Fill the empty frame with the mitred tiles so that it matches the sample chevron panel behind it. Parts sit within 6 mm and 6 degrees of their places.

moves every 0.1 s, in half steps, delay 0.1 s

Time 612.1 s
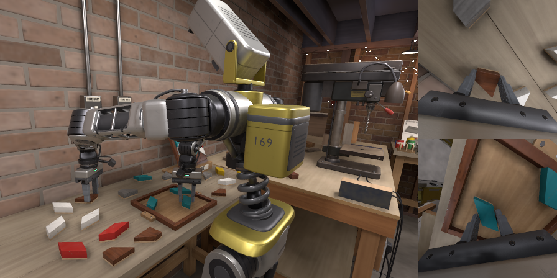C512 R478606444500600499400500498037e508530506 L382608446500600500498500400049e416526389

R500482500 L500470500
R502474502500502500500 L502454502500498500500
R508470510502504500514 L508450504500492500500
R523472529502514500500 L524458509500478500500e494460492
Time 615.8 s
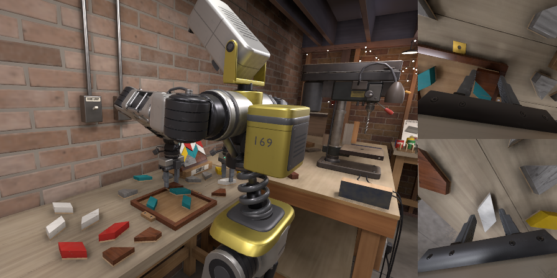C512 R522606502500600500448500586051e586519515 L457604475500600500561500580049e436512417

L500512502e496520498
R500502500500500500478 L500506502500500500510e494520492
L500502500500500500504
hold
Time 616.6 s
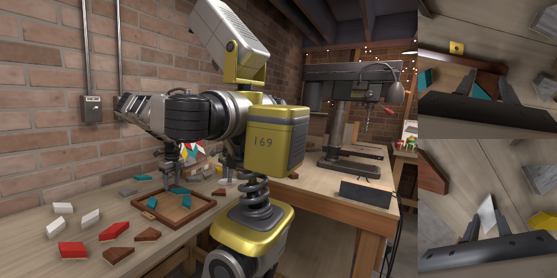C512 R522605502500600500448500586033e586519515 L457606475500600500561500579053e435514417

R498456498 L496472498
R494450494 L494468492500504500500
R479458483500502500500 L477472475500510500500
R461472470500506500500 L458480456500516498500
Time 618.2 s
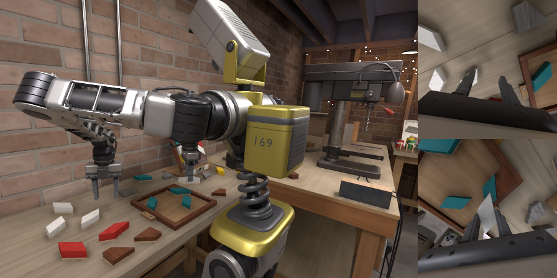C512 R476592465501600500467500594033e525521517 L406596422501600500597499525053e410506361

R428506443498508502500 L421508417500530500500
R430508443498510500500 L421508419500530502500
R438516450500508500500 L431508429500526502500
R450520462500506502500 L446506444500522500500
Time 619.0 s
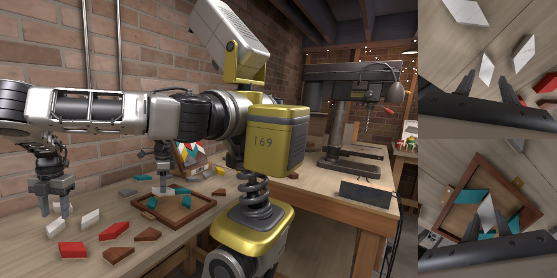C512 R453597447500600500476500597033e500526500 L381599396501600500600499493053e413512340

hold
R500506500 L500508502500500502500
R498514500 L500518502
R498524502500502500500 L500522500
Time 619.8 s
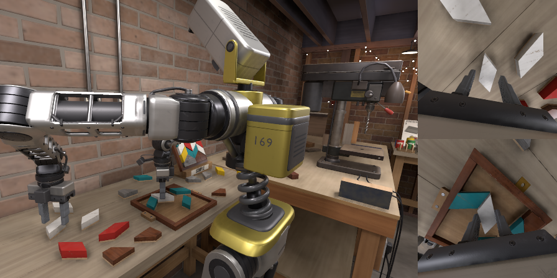C512 R453604447500600500477500597033e500530499 L381605396500600500600500493053e412514342

R498504500500500500510 L500504502500500500476
R500502500500500500504
R500502500
hold
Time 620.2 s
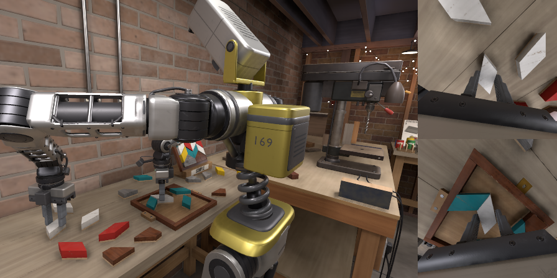C512 R452605447500600500477500597037e500531498 L381606397500600500600500493033e412515343

R500498500 L500498498
R500492500 L500486498500500500495
R500484500 L500470500e504482492
R498476504 L502456504e504478490
R494472510500498500514 L510450506e505476486
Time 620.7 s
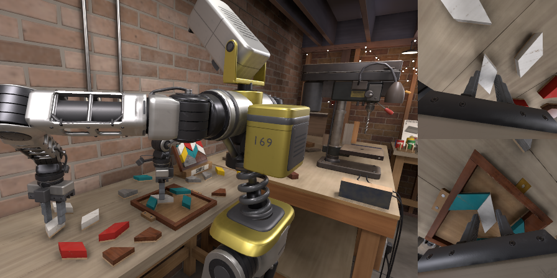C512 R452604447500600500477500597037e500530498 L381602396500600500600500493033e412513341

R483476527500498504500 L531458513e505480486
R470480547498498506500 L555470524500498500500e504482492
R455484572496496508500 L580482537e500486504
R445488586496494510500 L594488544500498500500e497488516
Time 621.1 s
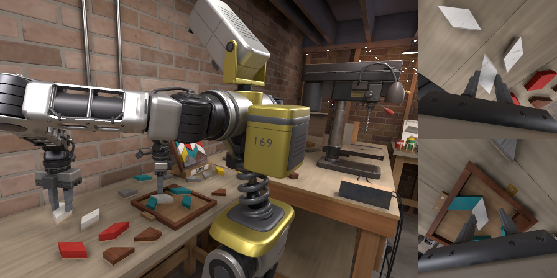C512 R449598453498600499476500597051e502527501 L388593399500600500600500494033e413508339

R442492592498494512500 L600492546500496498500e493492528
R442494592498496512500 L602494546500496498500e492492538
R442500590496496512500 L604496548500496500500e492490548
R442504590496494512500 L602498548500496500500
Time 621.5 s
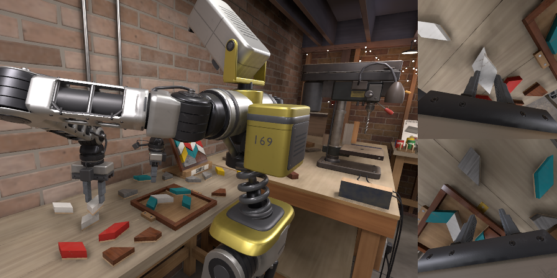C512 R435596475489599496472500596051e506526505 L412591411499600500600501496033e412505347

R442504590496494512500 L602502546500496498500
R443506588496496512500 L602504546500496498500
R451508578498496510500 L602508548500496498500
R460508562498496508500 L600512546502496500500
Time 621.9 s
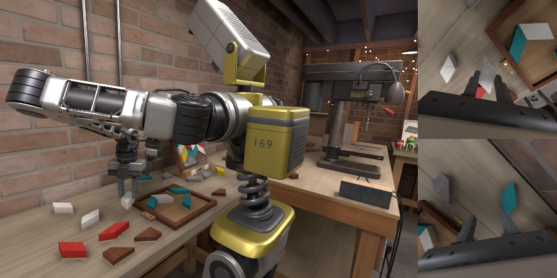C512 R422597495480598493468501595051e503529502 L435592421500600499600500499033e410506364

R472506541498498506500 L588516539502496500500
R483504523500498504500 L569516531e511510572
R492502508 L547512522
L527508513
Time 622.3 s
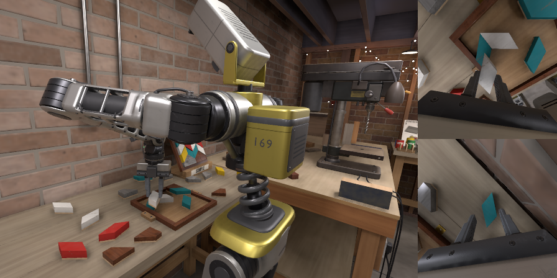C512 R417598503477597491466501594051e500530498 L451595429499600500600501501033e412508377

L510502506
hold
hold
L500500500
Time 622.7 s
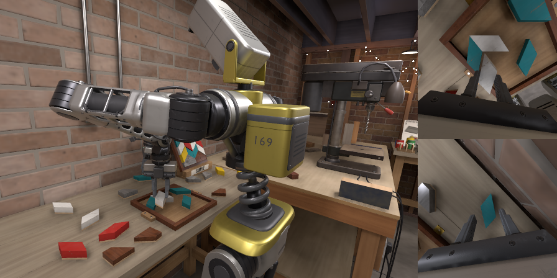C512 R417598503477597492466500594051e499530498 L455596430500600500600500501033e413509381

R500502500
R498510500500502500500 L500506500500498500500
R496520500 L500514500
R496528500 L500528500
R498530500 L500536500
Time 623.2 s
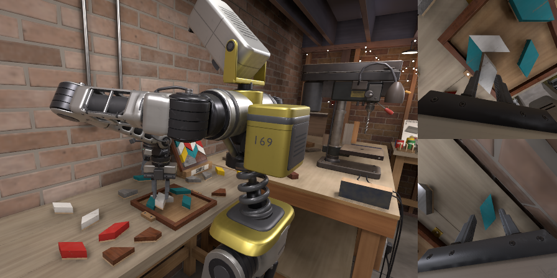C512 R416601503477597492467500594051e498531496 L455598431500600500600500502033e413510382

R500526500 L494532498
R500520500 L490522498
R500512500 L494512498
R500508500500500500478 L498504500500500500510
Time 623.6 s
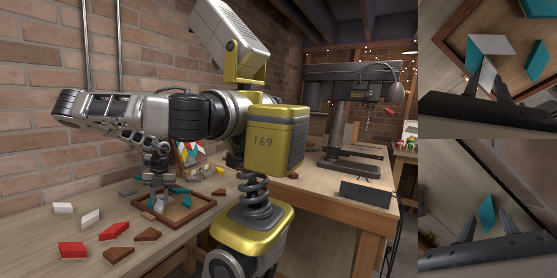C512 R416607503477597492467500594051e497535493 L454604430500600500600500502033e413515382

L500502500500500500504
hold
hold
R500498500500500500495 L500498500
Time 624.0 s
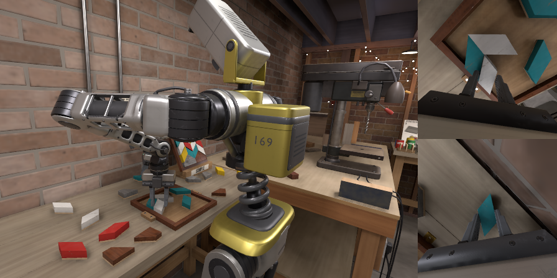C512 R416607503477597492467500594033e497535493 L454604430500600500600500502037e413515382

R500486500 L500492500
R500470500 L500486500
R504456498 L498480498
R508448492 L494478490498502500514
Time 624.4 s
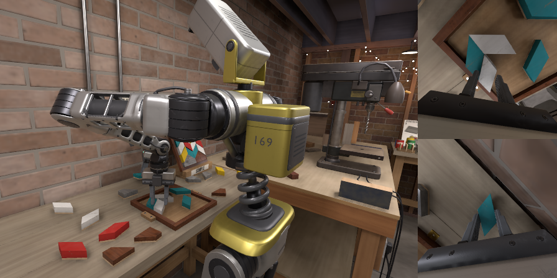C512 R416601503477597492467500594034e499532496 L454602430500600500600500502037e413513381

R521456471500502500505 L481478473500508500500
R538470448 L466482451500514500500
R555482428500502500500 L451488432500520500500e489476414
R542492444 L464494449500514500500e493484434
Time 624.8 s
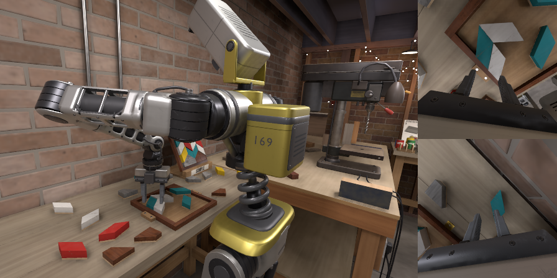C512 R422594495476597493468499595029e505528504 L448598422500600500600500494051e411510373

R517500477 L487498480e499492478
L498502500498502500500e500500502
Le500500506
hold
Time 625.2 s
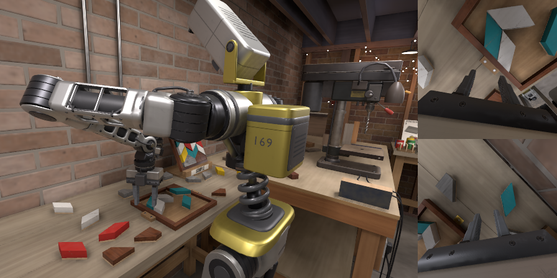C512 R426594490476597493468500595029e509527507 L445598418500600500599500489051e410508365

R500500500500500500522
R498502506500500498500 L493500486500504500500
R493504514502500496500 L483498467500508500500e498506450
R489508518502498492500 L474496445502514500500e501512414
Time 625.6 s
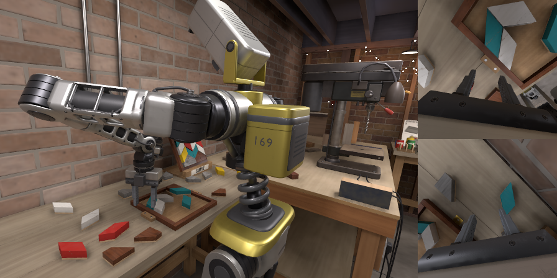C512 R426594491477597493468500595051e509527507 L444598416500600500599500487051e410508364

R485510525504498490500 L465498427502518500500e510520388
R483512531504498490500 L461504418500520500500e521526377
R483516533504498490500 L461510418498520500500
R487514527504500492500 L467508433498516500500
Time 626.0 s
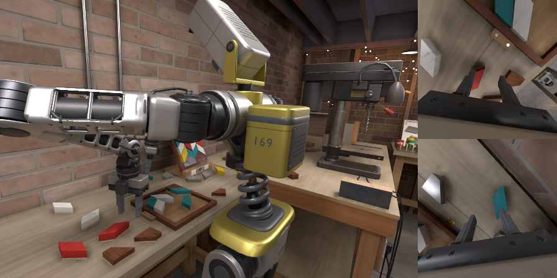C512 R423597497485599494467500594051e503528502 L436598399500600501597500474051e412512341

R493510516504500494500 L478506457500512500500e524514441
L489504478
hold
R500500502500500500500
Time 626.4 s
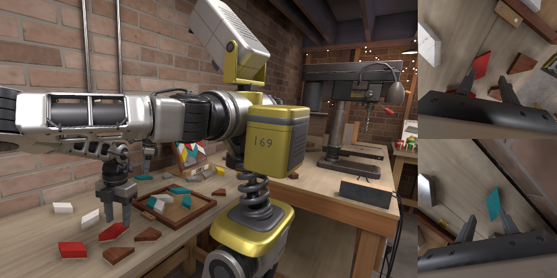C512 R421598500489599496467500594051e498529497 L432599391500600501594500467051e418514327

L500500500
hold
B504500500
B511500500
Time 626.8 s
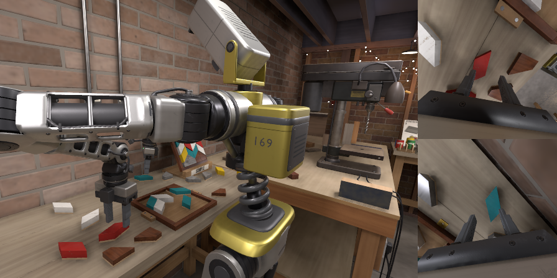C512 R421598500489599496467500594051e498529497 L432599391500600500594500467051e418514327

B516500500
B512500500
hold
hold
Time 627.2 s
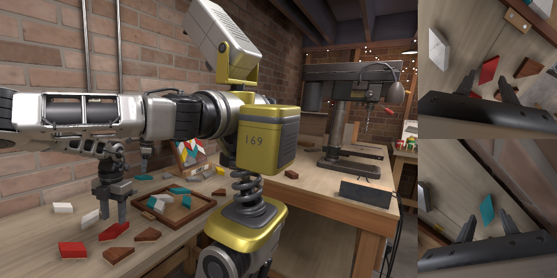C512 R417599504489599496467500594051e494529500 L427599395500600500594500467051e414514330

hold
hold
hold
R500500500
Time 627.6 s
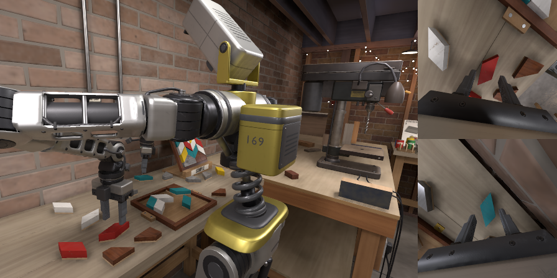C512 R417599503489599496467500594051e494529500 L428599394500600500594500467051e414514330

hold
hold
R500516500
R500530500
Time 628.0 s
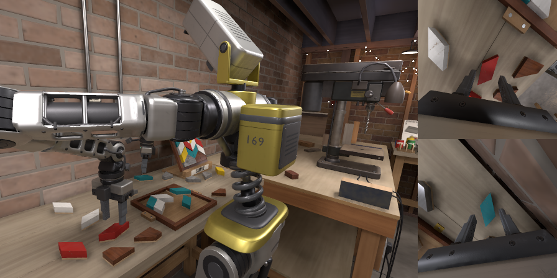C512 R417600503489599496467500594051e494529499 L428599394500600500594500467051e414514330

R498536500
R498534502
R500524500
R500512500500500500478
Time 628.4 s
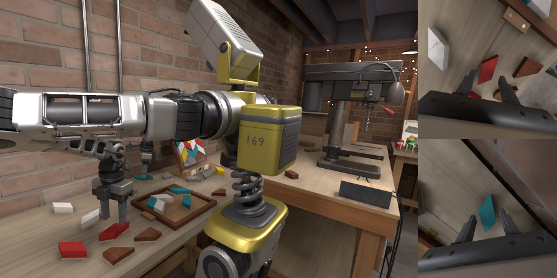C512 R417607503489599496467500594051e492533496 L428599394500600500594500467051e414514330

R500506500
hold
hold
R500498500
R500486500500500500495
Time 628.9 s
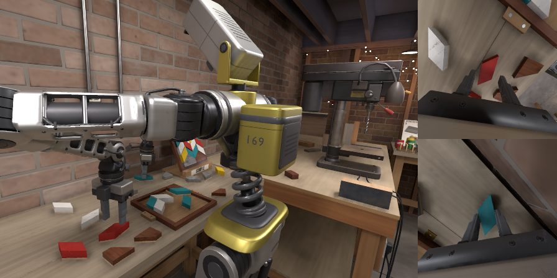C512 R417607503489599496467500594033e492533496 L428599394500600500594500467051e414514330

R500470502
R502456498
R508448490
R523456471500502500500
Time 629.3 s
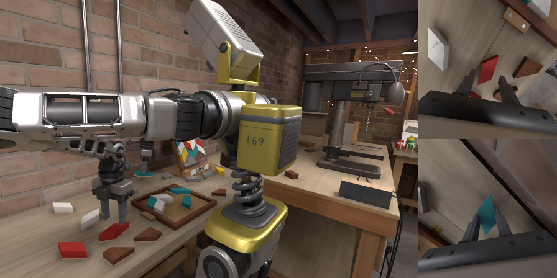C512 R418599502489599496467500594033e494529500 L428599394500600500594500467051e414514330

R540470450
R557482426498502500500
R568488409498504498500
R574492401500504498500
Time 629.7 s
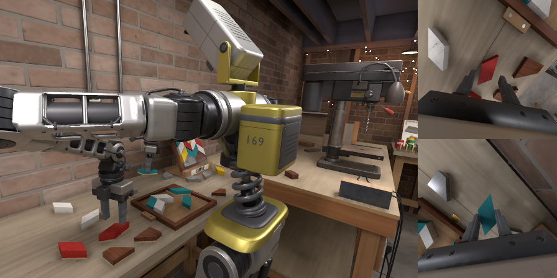C512 R427594490488599496468500595033e501525508 L428599394500600500594500467051e414514330

R576494401500504498500
R576496401498504498500
R574500401498504500500
R574504401500504500500
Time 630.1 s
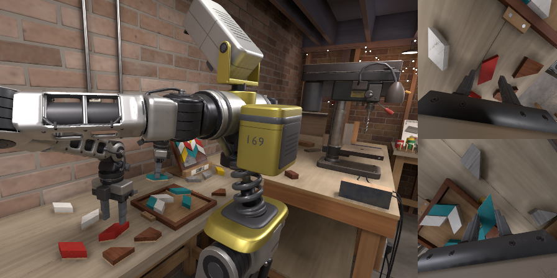C512 R444592468488599497471500596033e507524512 L428599394500600500594500467051e414514330

R574506401500504498500
R574508401498504498500e475510479
R572510403498504498500
R563514417500504500500
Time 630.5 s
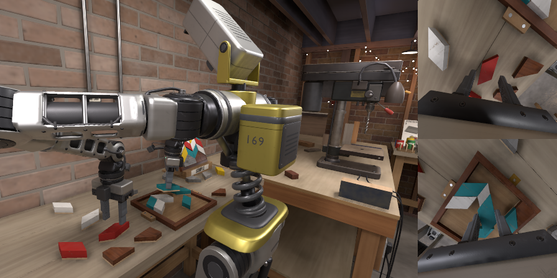C512 R460594446488599497474500597033e504526510 L428599394500600500594500467051e414514330

R551518434
R534514455
R519506473
R510502488
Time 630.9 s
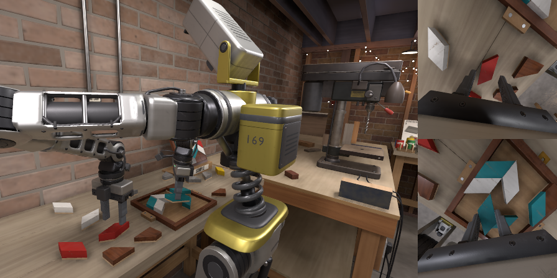C512 R470597433488599497476500597033e498531503 L428599394500600500594500467051e414514330

hold
R500500500
hold
R498500502500502500500
R498506502 L498508500
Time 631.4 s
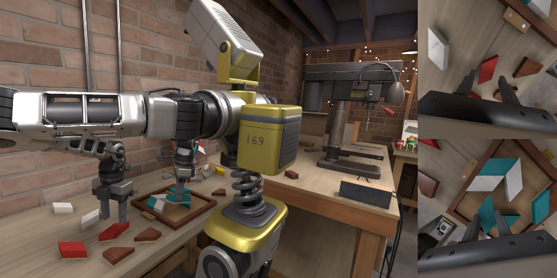C512 R471597433488599497476500597033e497532503 L428599394500600500594500467051e414514330

R498514502 L498514500500502500500e500510502
R500528500e502508502 L500518500e498518502
R500538500e502516496 L500520500e498518504
R498532502 L500520500
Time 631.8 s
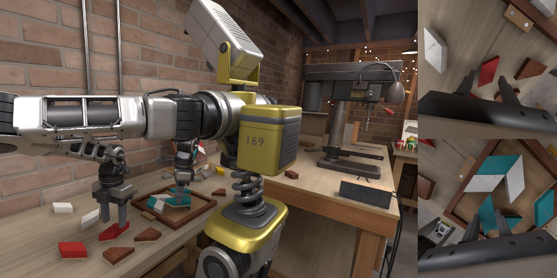C512 R470603433488599497477500597033e498534502 L428603394500600500594500466051e414517331

R500522506 L500516500
R500512506 L500510500
R500506502500500498510 L500504500500500500478
R500500500500500498504
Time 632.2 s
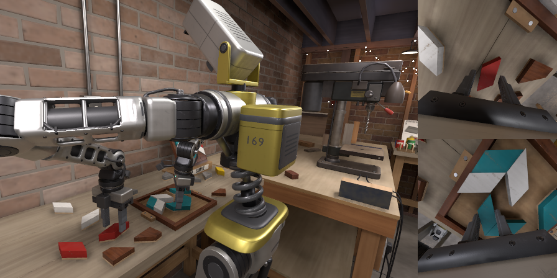C512 R470606434489599497477500597034e498536502 L428605394500600500594500466040e413518331

R500500500
hold
R500498498 L500498500
R500492498 L500486500500500500495
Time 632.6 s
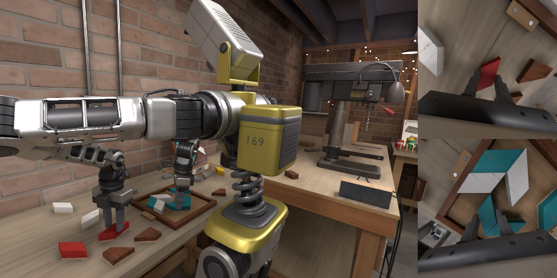C512 R470606434489599497477500597037e498536502 L428605394500600500594500466033e413518331

R500482500 L500470500
R498474504500502500500 L502456502500502500500
R496470512500504500530 L504450506500504500500
R491472532500512500500 L515458519500512500500
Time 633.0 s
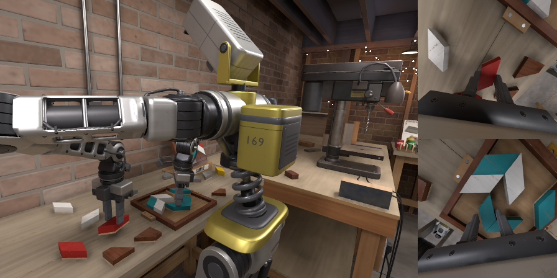C512 R470601435489599497478500598048e499533503 L428596395500600501594500465033e415515329

R482480557502522498500 L525472535498520500500
R473486581502532496500 L536484551498530500500
R468488597502538496500 L544490560500536500500
R466490605502542496500 L549494562502538500500e474490591
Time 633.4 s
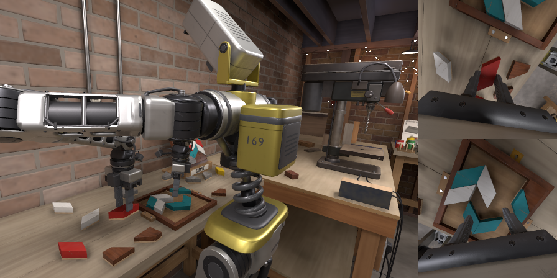C512 R465597451491600501500499600067e507529511 L436592405500600500584500446033e409514342

R468494605502542494500 L549494564502540500500
R468496605502542494500 L547496564500540500500
R468500605502540494500 L547500562500538500500
R466500603502540496500 L547502564500538498500
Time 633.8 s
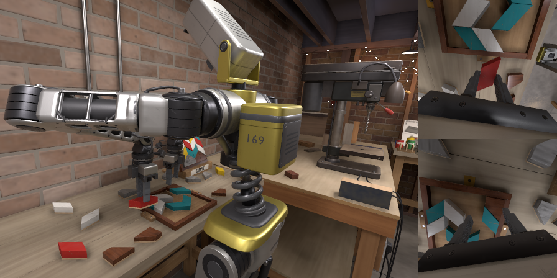C512 R457596475496600504532498595067e515526517 L446591419499600500564500423033e406513364

R466504603502542496500 L549504564500540498500
R468508603500542496500 L547504564502540500500e516500591
R470508601500540496500 L547506562502538500500
R473508587500534496500 L540510552500532500500
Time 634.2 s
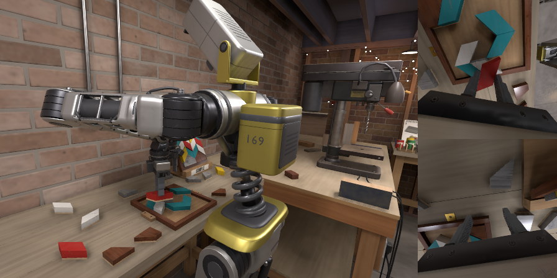C512 R451597495500600504557497582067e517526518 L455592432500600500541500409033e408514380

R477508569500528496500 L532514541500526500500
R484506547500518498500 L521512529502518500500
R491502526500510500500 L513506518502510500500
R496502510 L506502508
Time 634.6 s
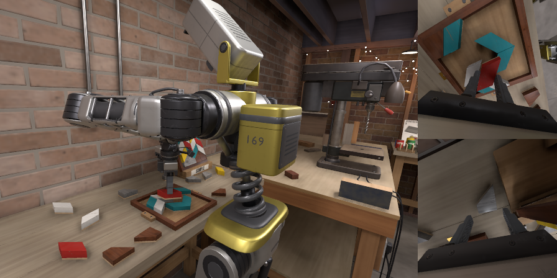C512 R447598508504600503571496570067e515527516 L462595440500600500525500403033e412516393

R498500502 L502500502500502500500
hold
hold
R500508500 L498506496
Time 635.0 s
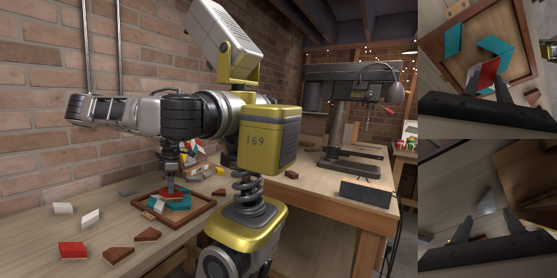C512 R446598509503600503572495570067e514527516 L462595440500600500523500403033e412516394

R500516500 L498512496
R500522500 L498516500500498498500
R500524500 L496518504
R500526500 L496518502500500500500
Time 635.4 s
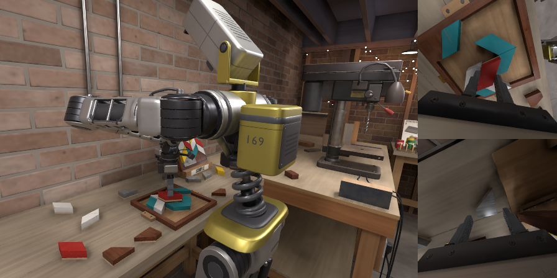C512 R446602509503600503572495570067e514529516 L462597440500600500524500403033e412518394

R500524498 L500518500
R500518500 L500520500
R500512500e494498498 L500522498
R500508500 L500516498
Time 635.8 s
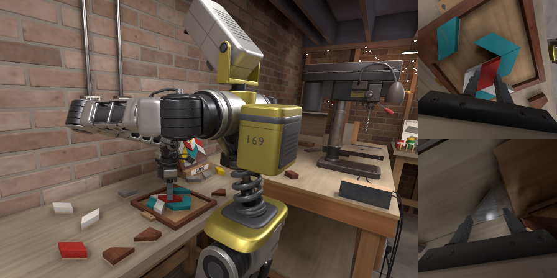C512 R447607509504600503572495570067e513531515 L461602440500600500524500403033e413520394

R498502500502500500478 L498506498500500500510
R500500500 L498500500500500500504
L500500500
hold
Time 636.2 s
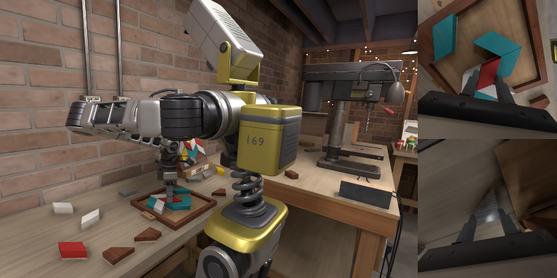C512 R446607509504600504572495570049e513531515 L461603440500600500524500403037e413522394

R500498500
R500486500498500500495 L500494500
R500470500 L500488498
R500456498500500500500 L498482498500498500500
R502452494 L490480496500496500514
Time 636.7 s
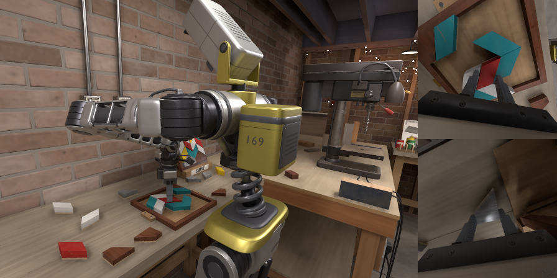C512 R446604509503600503572495570049e513529515 L461602440500600500524500403037e412521394

R502468494 L471482485500488500500
R502488494 L449486474500478500500
R507488472 L424488463500468500500
R516482441500498500500 L408490454500460500500e478480409
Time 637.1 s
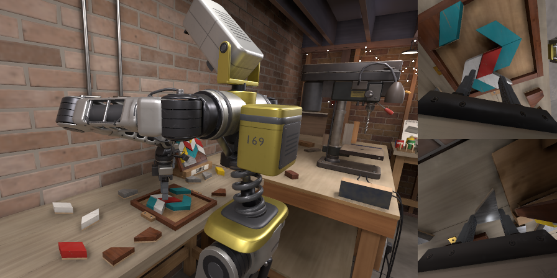C512 R447597507504600503572495570049e514526517 L453598436500600500536500407051e408517381

R525482413500496500500 L404492450500456500500
R532488397500494498500 L402494452500456500500
R534492389500494498500 L400498452498458500500
R532494387 L402502452498458500500
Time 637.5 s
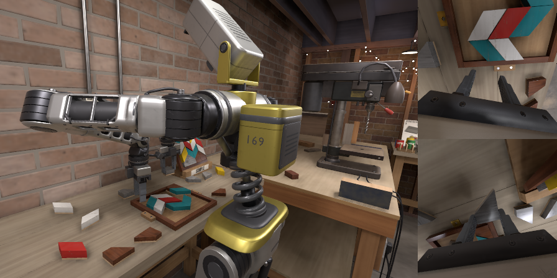C512 R452594490503600504570495572049e514525517 L434596427500600501561500421051e406515365

R534496387498496500500 L402508452500458502500
R534498387498494500500 L404510452500458502500
R534500389500494498500 L418510457500464500500e508500456
R532502389500496498500 L435508469500472500500e505496474
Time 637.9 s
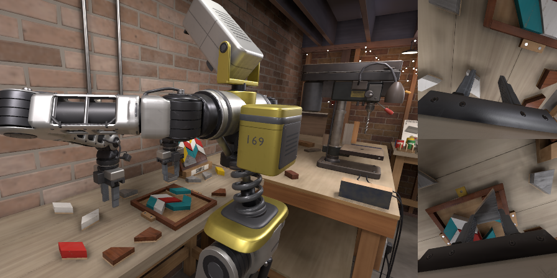C512 R460593462503600504567495574049e506527511 L410598414500600500585500448051e408515347

R532504389498496500500 L455506480500480500500
R534504389498494500500 L473504487498488500500
R534506387500494500500 L488500494
R532510391500496500500e443516424
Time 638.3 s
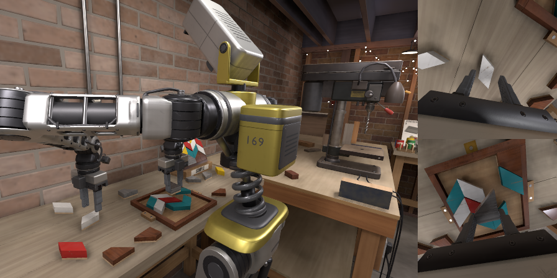C512 R467594437503600504564495577049e493532498 L401599410501600500591499460051e408515345

R526512405500496500500 L500500500
R521512423498496500500
R516510449
R509504472
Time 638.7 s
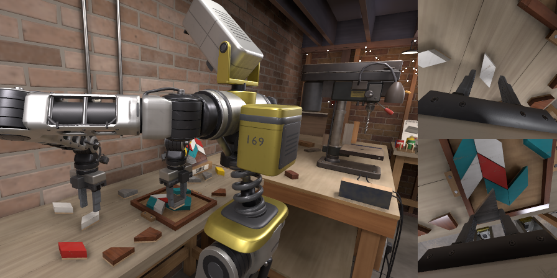C512 R472596419503600504562495579049e486534487 L401599410501600500591499459051e408515345

R503502486
hold
hold
hold
